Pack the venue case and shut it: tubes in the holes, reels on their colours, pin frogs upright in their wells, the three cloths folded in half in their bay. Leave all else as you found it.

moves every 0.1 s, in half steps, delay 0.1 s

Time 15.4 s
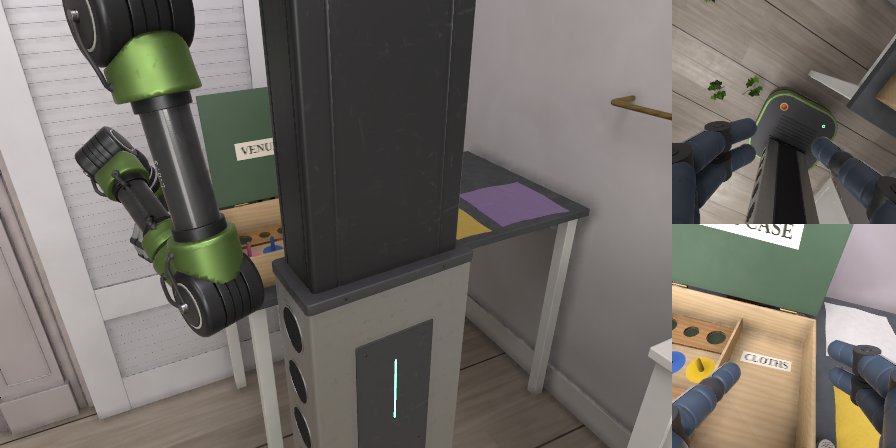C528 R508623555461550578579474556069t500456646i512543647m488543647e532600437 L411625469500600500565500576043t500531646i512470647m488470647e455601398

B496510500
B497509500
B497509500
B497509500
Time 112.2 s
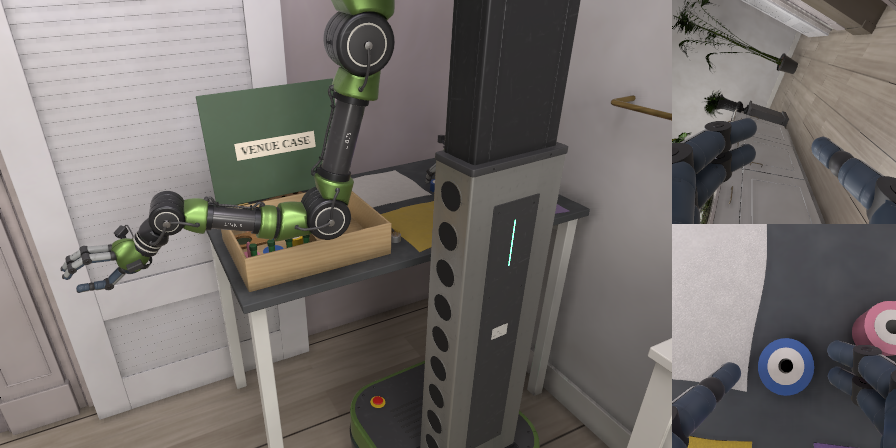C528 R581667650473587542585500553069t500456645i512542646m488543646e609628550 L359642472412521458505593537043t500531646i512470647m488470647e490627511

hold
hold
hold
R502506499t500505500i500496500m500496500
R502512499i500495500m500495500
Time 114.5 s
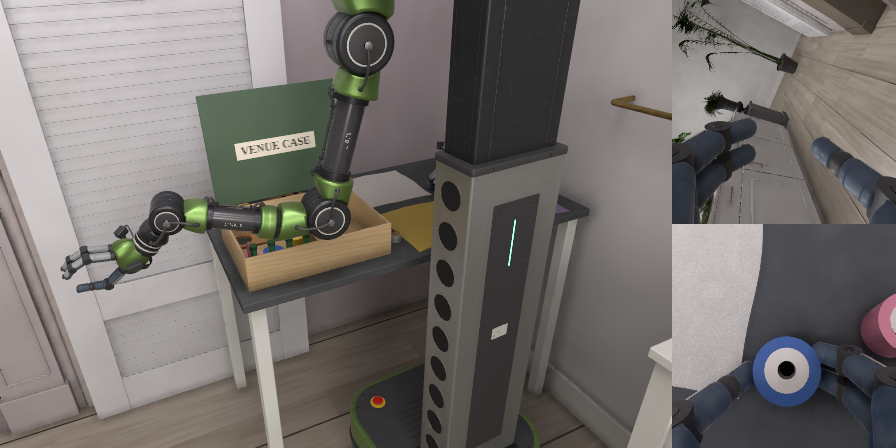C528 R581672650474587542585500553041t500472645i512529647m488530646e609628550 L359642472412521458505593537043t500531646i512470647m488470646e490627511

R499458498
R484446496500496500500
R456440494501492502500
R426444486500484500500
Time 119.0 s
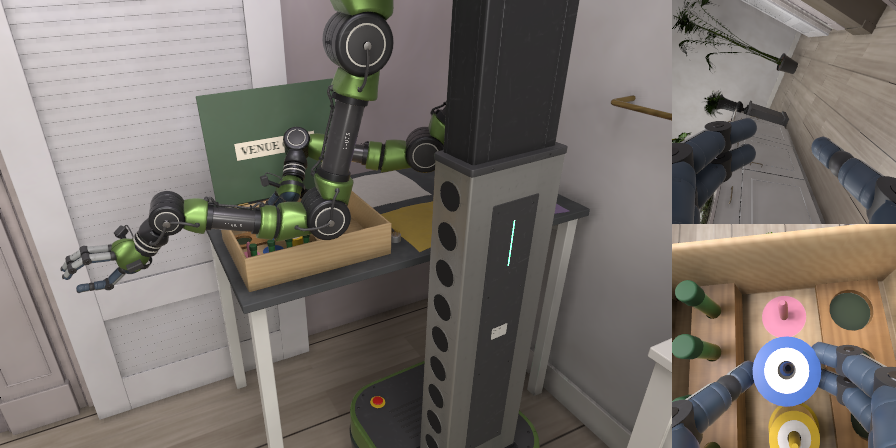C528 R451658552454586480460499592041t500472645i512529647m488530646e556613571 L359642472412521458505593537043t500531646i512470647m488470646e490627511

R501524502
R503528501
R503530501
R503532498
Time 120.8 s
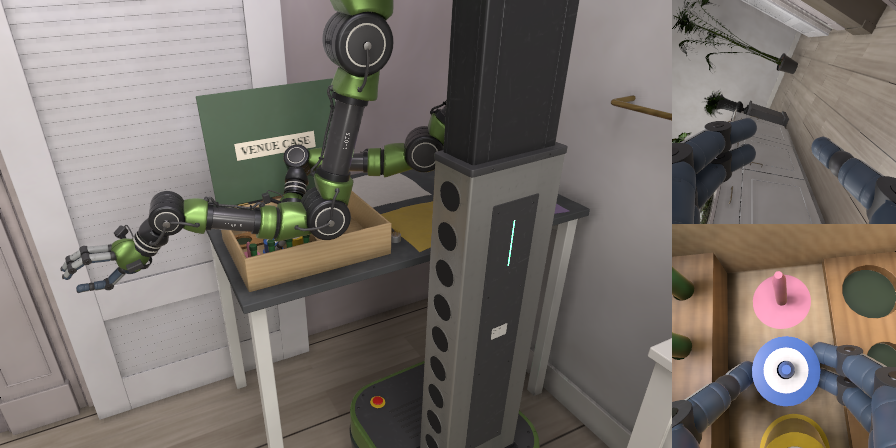C528 R451670552454587480460499592043t500470645i512530647m488531646e556613571 L359642472412521458505593537043t500531646i512470647m488470646e490627511

Rt500497500i500504500m500504500
Rm500503500
Rt500498500i500502500m500501500
Rt500498500
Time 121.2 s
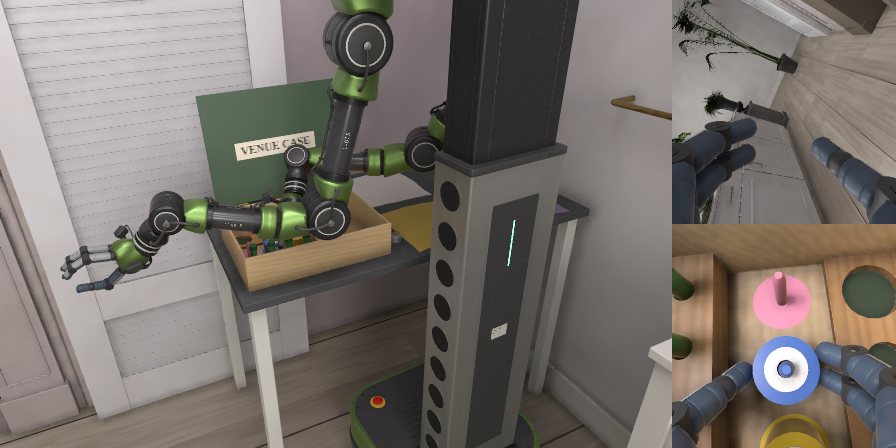C528 R451670552454586480460499592050t500467645i512534647m488535646e556613571 L359642472412521458505593537043t500531646i512470647m488470646e490627511

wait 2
R503488501t500495500i500504500m500504500
R503474501t500494500i500505500m500505500
R505448501
R512428504
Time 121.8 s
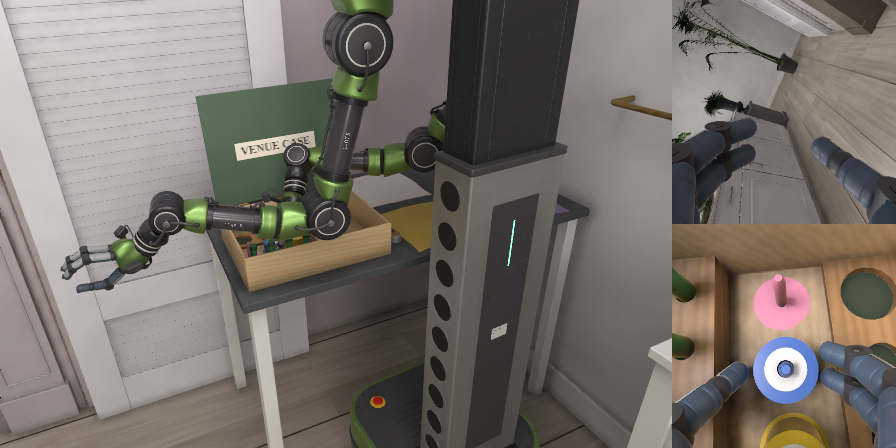C528 R451668553454586480460499592058t500462645i512537647m488537646e556613571 L359642472412521458505593537043t500531646i512470647m488470646e490627511

R530416519498506501500
R552418539498514501500
R572428557498520504500
R585442568498524504500
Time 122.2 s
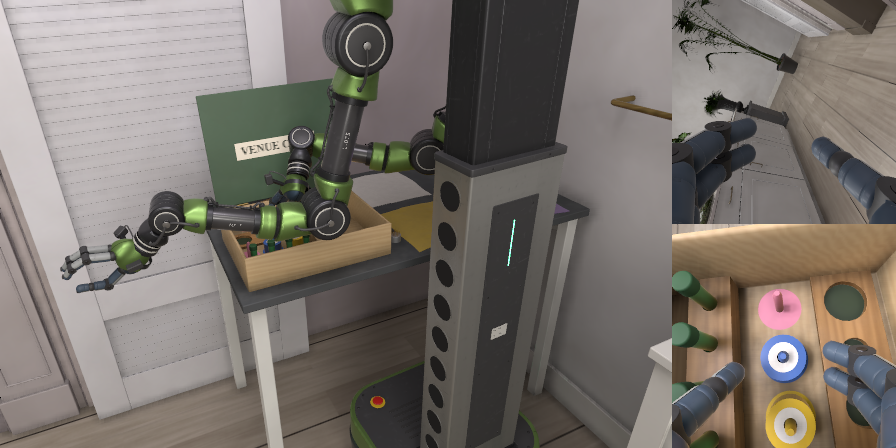C528 R455656555453586481463500593062t500460645i512539647m488539646e560616572 L359642472412521458505593537043t500531646i512470647m488470646e490627511

R591456574498528504500
R595468576499530503500
R594476579499532503500
R593480581499532503500
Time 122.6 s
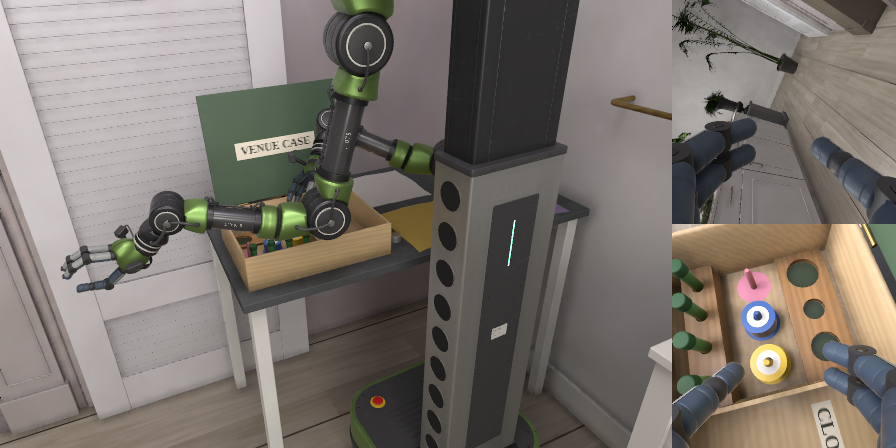C528 R470647568449585488477500597062t500460645i512539647m488539646e576623574 L359642472412521458505593537043t500531646i512470647m488470646e490627511

R592482582500534500500
R590484584500534500500
R590486584500534500500
R591490585501534502500
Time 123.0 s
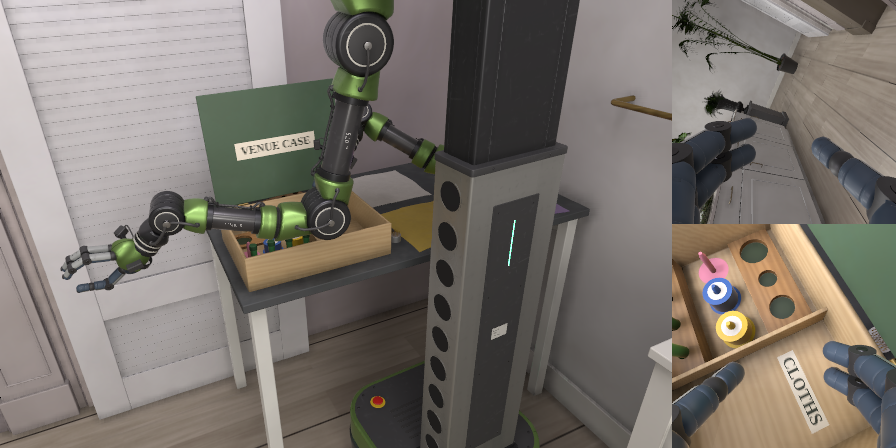C528 R485644582446584498497500600062t500460645i512539647m488539646e590628573 L359642472412521458505593537043t500531646i512470647m488470646e490627511

R590490584501536502500
R588492585500536500500
R588494585502536499500
R589496586502534499500
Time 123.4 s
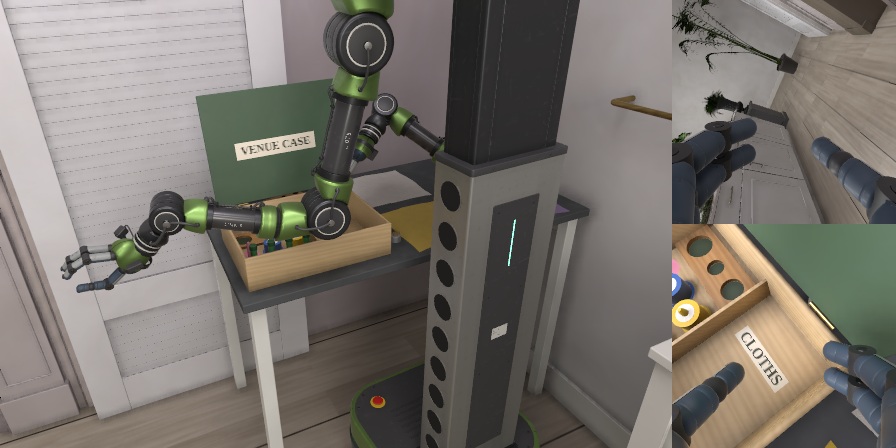C528 R501642597446584509518501598062t500460645i512539647m488539646e603630570 L359642472412521458505593537043t500531646i512470647m488470646e490627511

R589500586502534499500
R588502587500534500500
R586508588501534497500
R582514590501534497500
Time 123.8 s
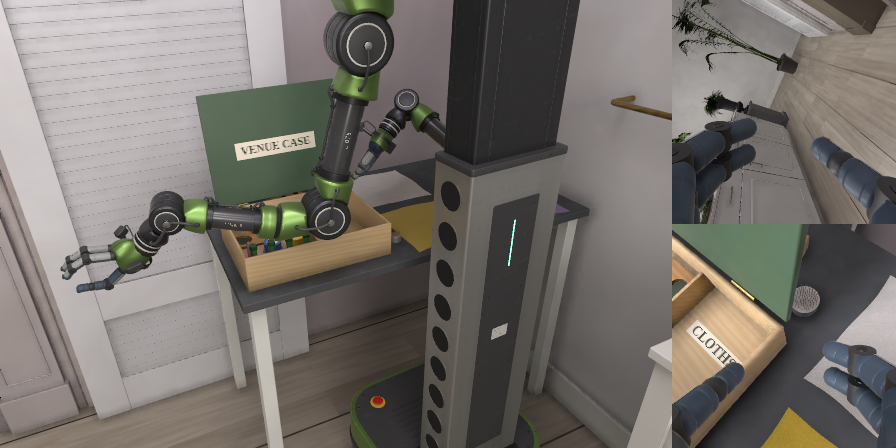C528 R516642612449584519537501593062t500460645i512539647m488539646e610630566 L359642472412521458505593537043t500531646i512470647m488470646e490627511

R580522590500532496500
R580528590500532496500
R581532589498532497500
R582534586498532497500
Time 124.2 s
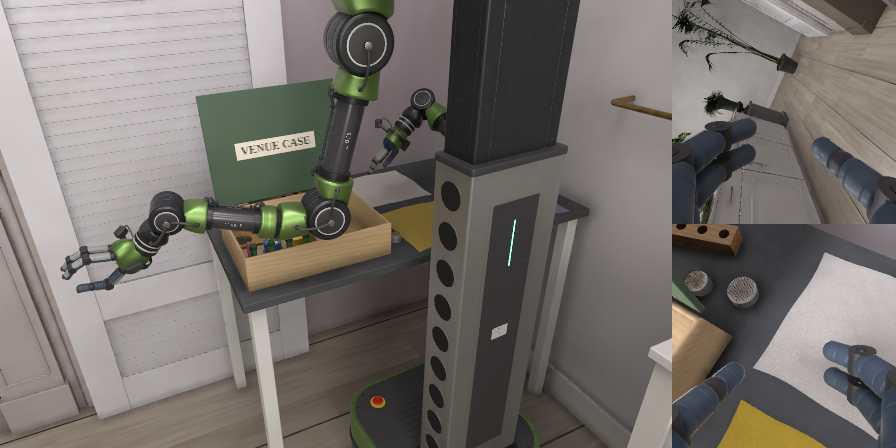C528 R530645628455585528554501584062t500460645i512539647m488539646e612630563 L359642472412521458505593537043t500531646i512470647m488470647e490627511

R585536582498530497500
R589536577500530496500
R596532570500530496500
R602528565500530496500
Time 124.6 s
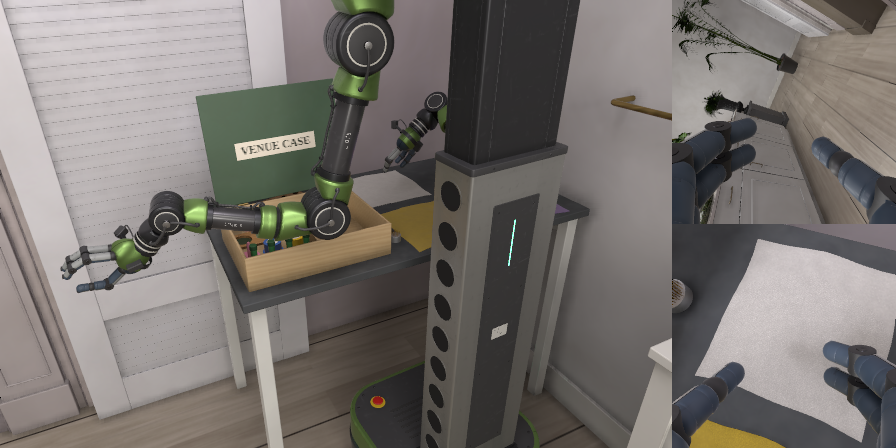C528 R544651642462586534568501573062t500460645i512539647m488539646e611630562 L359642472412521458505593537043t500531646i512470647m488470647e490627511

R608522559501528497500
R610518555501526497500
R613514551502526499500
R613512548502526499500
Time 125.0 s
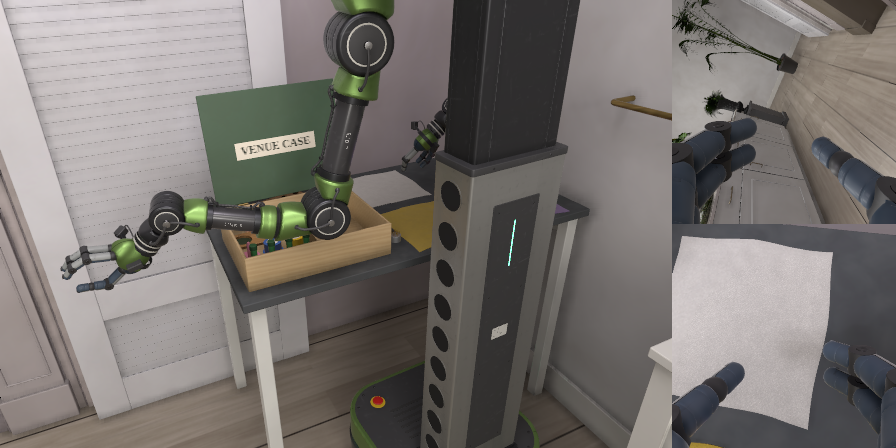C528 R562655653469587539579501561062t500460645i512539647m488539646e611630560 L359642472412521458505593537043t500531646i512470647m488470646e490627511

R615512547502526499500
R613514548499524498500
R610516546499522498500
R600520542500522500500
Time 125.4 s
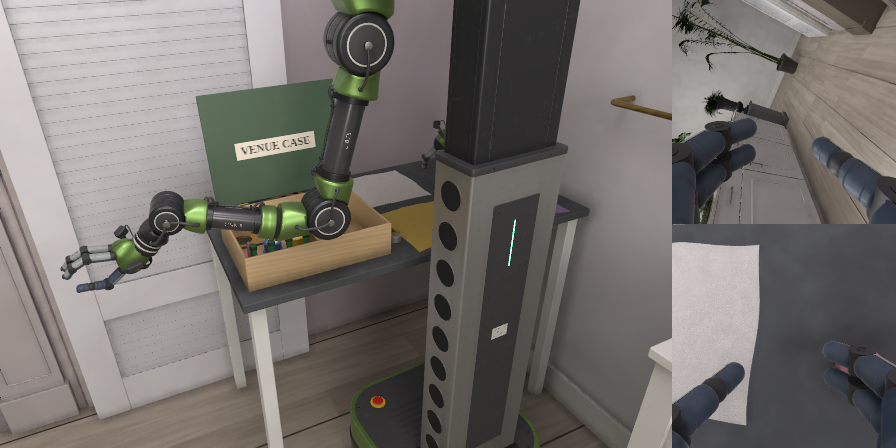C528 R582658661476587543588501548062t500460645i512539647m488539646e609630562 L359642472412521458505593537043t500531646i512470647m488470647e490627511

R581532533502518499500
R557542524502512499500
R531548516
R512544509
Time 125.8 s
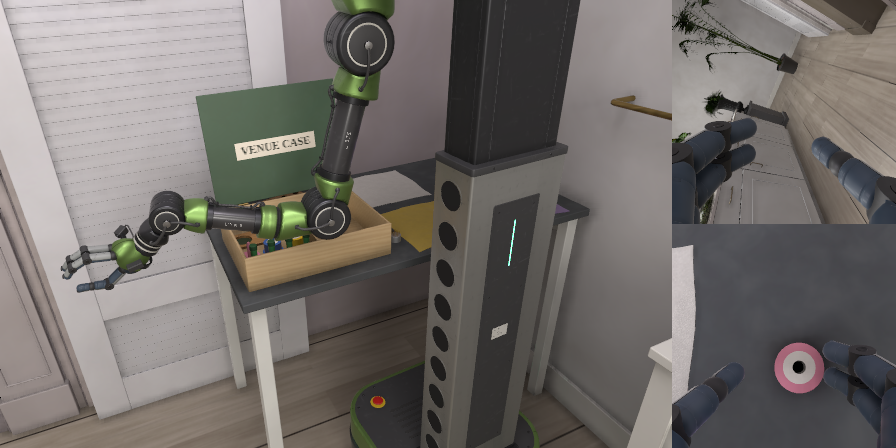C528 R596663668480587546592501539062t500460645i512539647m488539646e609630565 L359642472412521458505593537043t500531646i512470647m488470646e490627511

R503536505
R501524502
hold
R502504499
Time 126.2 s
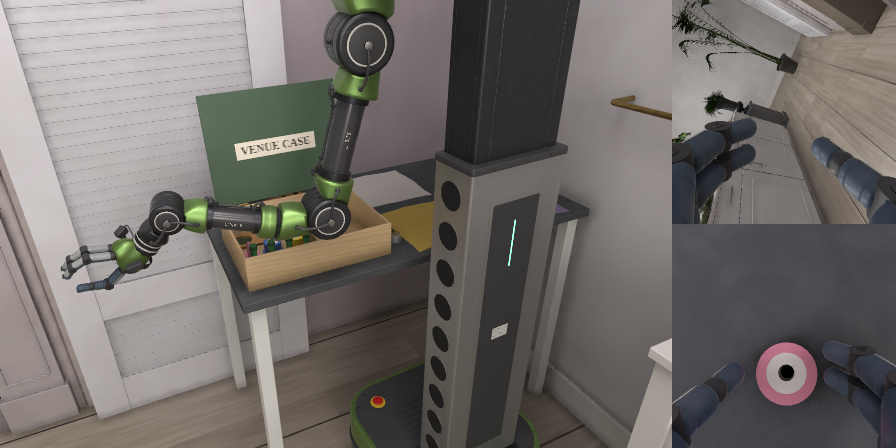C528 R598670669481587546593500538062t500460645i512539647m488539646e609630566 L359642472412521458505593537043t500531646i512470647m488470646e490627511

hold
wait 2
R502506496500502500500
R505514492
hold
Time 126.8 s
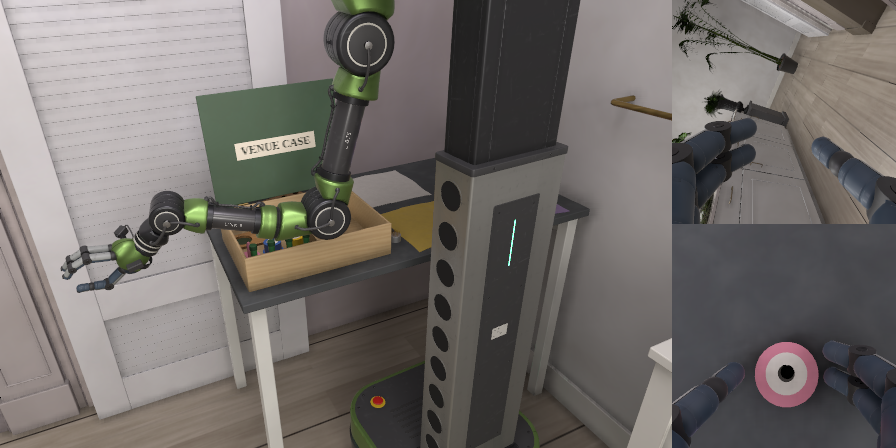C528 R598670669481587546593500538062t500460645i512539647m488539646e609630565 L359642472412521458505593537043t500531646i512470647m488470646e490627511

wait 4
R502500499
hold
R499502498
hold
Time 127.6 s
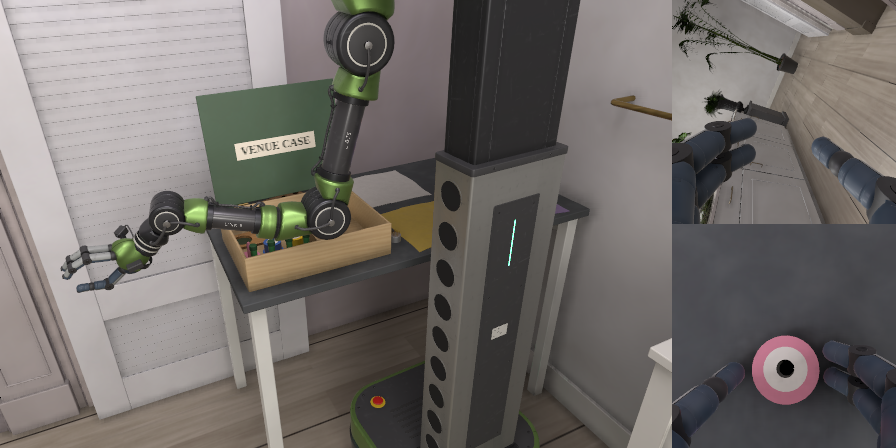C528 R598672668482587546593500537062t500460645i512539647m488539646e609630564 L359642472412521458505593537043t500531646i512470647m488470646e490627511

hold
hold
Rt500504500i500496500m500496500
Rt500505500i500495500m500495500
Ri500495500m500495500
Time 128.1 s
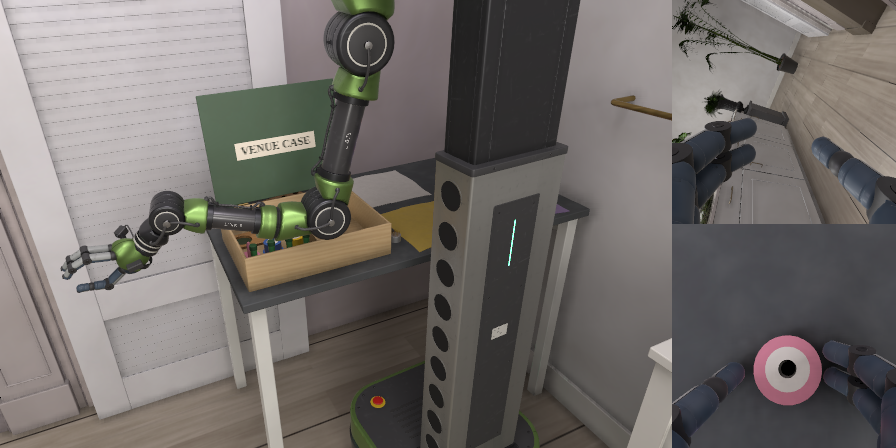C528 R598672668482587546593500537061t500460645i512538647m488539646e609630564 L359642472412521458505593537043t500531646i512470647m488470647e490627511

Rt500505500i500495500m500495500
Rt500505500i500495500m500495500
Ri500495500m500495500
Rt500504500i500495500m500495500
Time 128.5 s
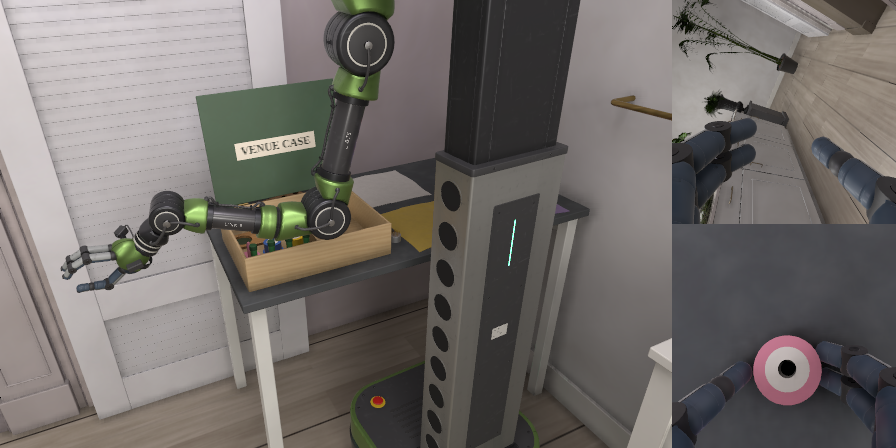C528 R598672668482587546593500537049t500466645i512532647m488533646e609630564 L359642472412521458505593537043t500531646i512470646m488470646e490627511

Rt500504500i500495500m500495500
Rt500499500i500499500m500499500
Rt500505499i500496499m500496499
Rt500512497i500491498m500491498
Rt500517496i500487497m500488497
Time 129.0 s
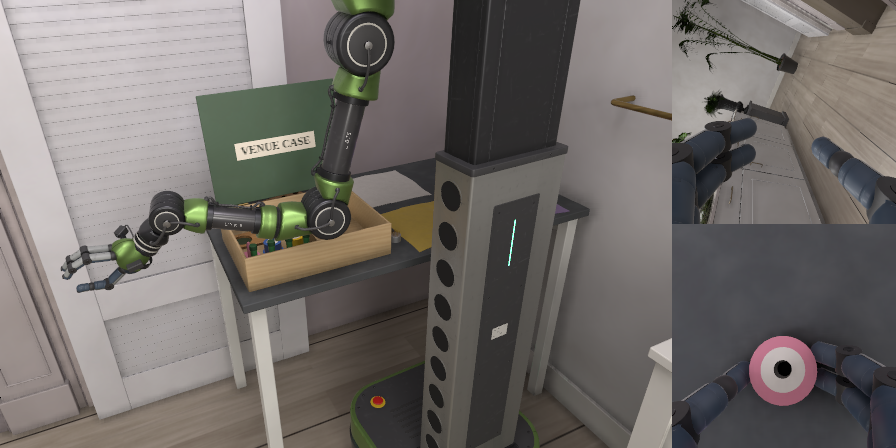C528 R598672668482587546593500537044t500468645i512529647m488529647e609630564 L359642472412521458505593537043t500531646i512470647m488470646e490627511

hold
Rt500516496i500487497m500487497
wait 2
R504492500
R502482499
